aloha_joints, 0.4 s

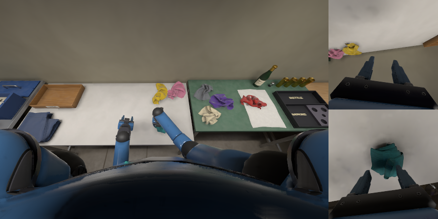R joints -35 16 68 0 -84 -142, 446 43 74, 0 0 -100, -5 -100 0, 70. L joints 5 -26 118 -10 -36 -10, 450 274 208, 81 18 -56, 1 95 32, 50. Torso joints 841. Base. Head 0 60. Camera 97 0 950, 50 0 -87, 0 -100 0
[0.092, -0.462, 2.051, -0.183, -0.623, -0.170, 0.53, -0.613, 0.282, 1.184, 0.002, -1.467, -2.474, 0.75, 0.841, 0.000, 0.000, 0.000, 0.001, 1.048]

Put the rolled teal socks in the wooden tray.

[0.092, -0.462, 2.051, -0.182, -0.623, -0.171, 0.53, -0.482, 0.132, 1.374, 0.207, -1.341, -2.545, 0.62, 0.841, 0.000, 0.000, 0.000, 0.000, 1.048]
